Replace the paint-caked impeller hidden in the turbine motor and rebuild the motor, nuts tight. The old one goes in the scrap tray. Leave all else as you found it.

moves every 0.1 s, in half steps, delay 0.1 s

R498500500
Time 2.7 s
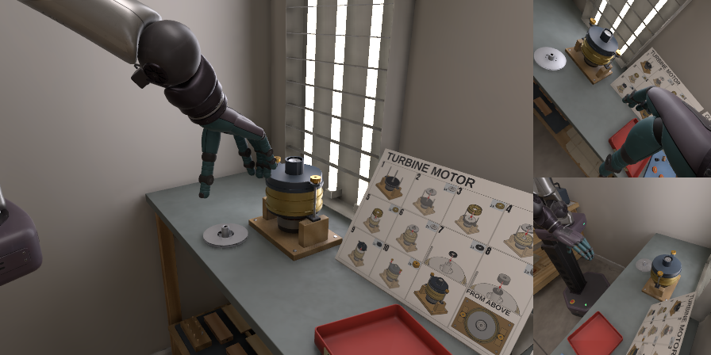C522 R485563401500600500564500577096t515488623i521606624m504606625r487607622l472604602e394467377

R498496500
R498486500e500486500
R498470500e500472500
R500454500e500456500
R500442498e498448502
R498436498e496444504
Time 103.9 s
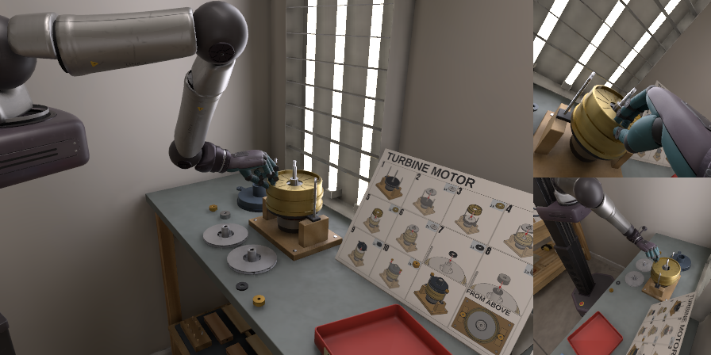C522 R501603494552584517580446525000t515541623i523555625m506555625r490540562l479540556e479508426

R498446500
R498428498r500501497l500501498e497444478
R498430498
R498452498
R498478498i496477488r500501498l500501498
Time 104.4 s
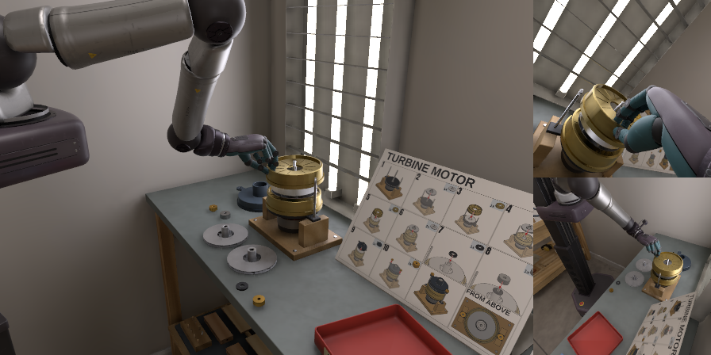C522 R500592494552584517580446525000t515540623i523555625m506555625r490541558l478541552e479499423

hold
hold
hold
R498468498
R498440498
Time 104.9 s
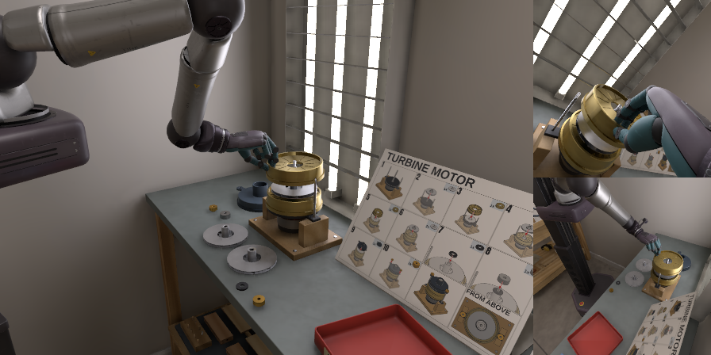C522 R501590494552584517580446525000t515540623i522555625m506555625r490542556l478542551e478497422

R498406496502502498500e485428472
R500394488
R503404460500506498500
R506428426500508498500
R509464394500510498500e478452421
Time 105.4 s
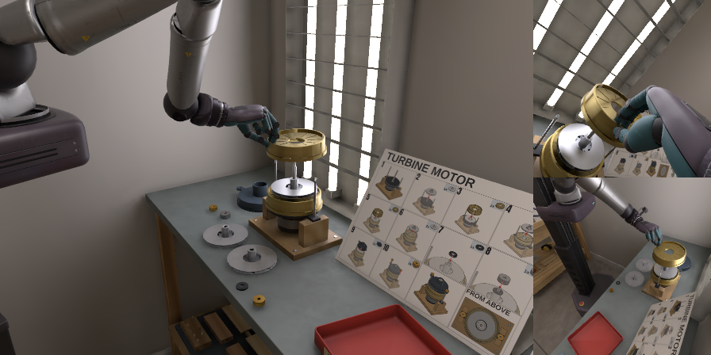C522 R501572490552584516581445523000t515540623i522555625m506555625r490542556l478542551e475483416

R514494374500512498500e485476413
R514524368500512500500e491500416
R514544368500512500500t506540475i496477488r499501500e496516424
R512562376500512500500e504534432
R512574382500512498500e508550440
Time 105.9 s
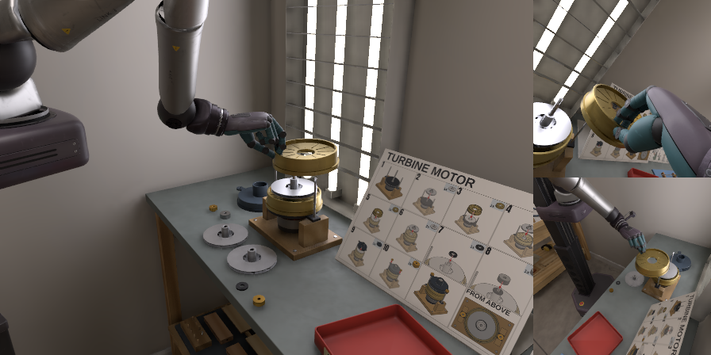C522 R504573467553584512582445517000t515540623i523555625m506555625r490542556l478542551e472478399

R509588394500514498500e516568450
R507600406500514498500i495479489m498476484e519582461
R506612424500514498500e523600473
R504622440500512500500e520616487
R501630462500510500500e520624503
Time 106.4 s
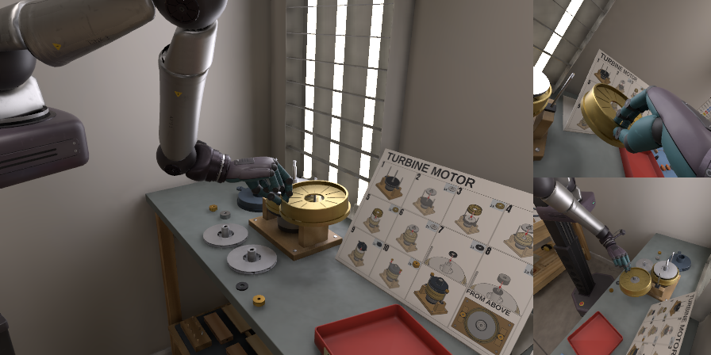C522 R507595445554584507583445509000t515540623i522555625m506554625r490543556l478542551e475492389

R499636480i496478488e518630515
R496636492500504498500e511630526
R496632498e503624524
R496608500
R496582500
